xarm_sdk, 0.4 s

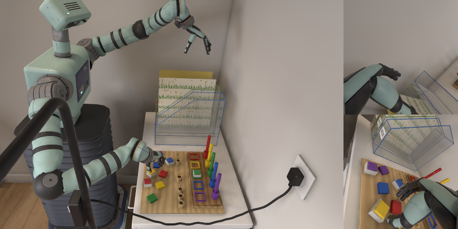R 429 -244 60, 5 3 -100, 74 67 6, 42, tips 12 12 104, 20 66 106, 6 67 105. L 601 36 490, 0 0 -100, -100 0 0, 81, tips 13 10 103, 18 -89 104, 3 -90 105. Camera 444 -965 799, 5 84 -54, 100 -3 5
right.set_servo_cartesian([429.0, -244.4, 60.0, 176.8, 0.4, 132.2])
right.set_gripper_position(441)
right.move_thumb(12.4, 12.3, 104.2)
right.move_index(20.1, 66.3, 105.5)
right.move_middle(5.8, 67.1, 105.4)
left.set_servo_cartesian([600.8, 35.9, 489.6, -180.0, 0.1, -90.0])
left.set_gripper_position(850)
left.move_thumb(12.7, 10.3, 103.3)
left.move_index(17.8, -89.1, 104.3)
left.move_middle(3.4, -89.5, 105.2)

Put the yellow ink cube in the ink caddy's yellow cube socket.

right.set_servo_cartesian([416.7, -243.3, 52.4, 177.4, 0.2, 134.4])
right.set_gripper_position(444)
right.move_thumb(12.5, 12.0, 104.2)
right.move_index(20.1, 66.4, 105.5)
right.move_middle(5.8, 66.6, 105.3)
left.set_servo_cartesian([601.2, 35.9, 489.4, -180.0, 0.1, -90.0])
